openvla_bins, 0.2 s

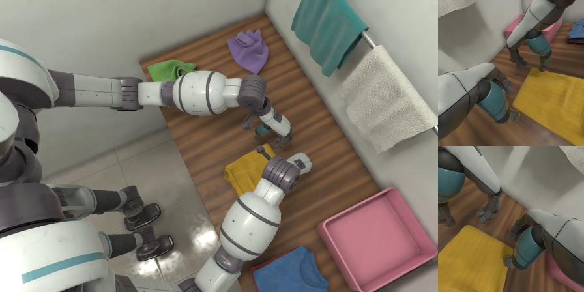R 242 94 1099, -9 37 92, 87 -41 25, 49, tips 21 23 153, 30 93 154, 6 93 154. L 182 -18 1133, -13 46 88, -98 -20 -4, 50, tips 21 -23 153, 30 -93 154, 6 -93 155. Base. Camera 1148, 0 -33 -94

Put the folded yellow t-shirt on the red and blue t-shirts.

126 121 131 128 127 125 107 128 128 128 128 128 128 128 128 128 125 121 130 128 127 125 108 128 128 128 128 128 128 128 128 128 127 127 126
